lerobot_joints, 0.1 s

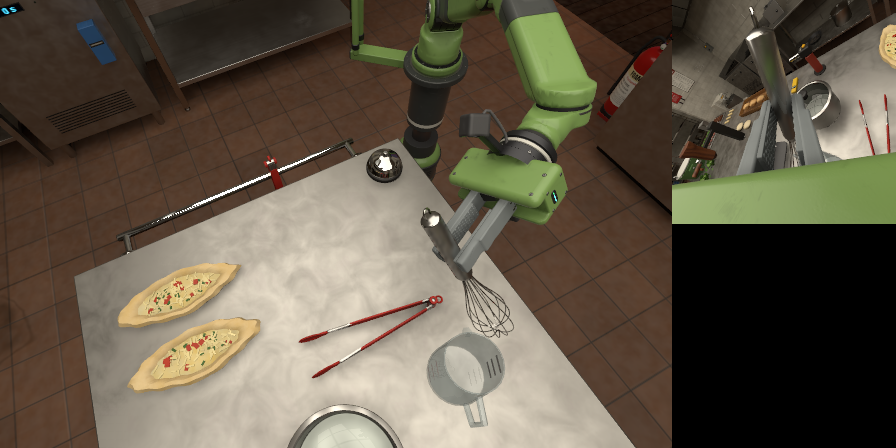R joints -21 48 45 -85 50 -85, 712 109 1239, 91 -34 -24, -42 -77 -48, 19. Camera 899 68 1628, -44 -21 -87, -32 94 -6
{"j1.pos": -20.9, "j2.pos": 47.7, "j3.pos": 45.2, "j4.pos": -85.4, "j5.pos": 49.6, "j6.pos": -84.8, "grip.pos": 18}

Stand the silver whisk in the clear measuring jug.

{"j1.pos": -20.1, "j2.pos": 51.1, "j3.pos": 41.3, "j4.pos": -89.8, "j5.pos": 42.2, "j6.pos": -84.9, "grip.pos": 0}
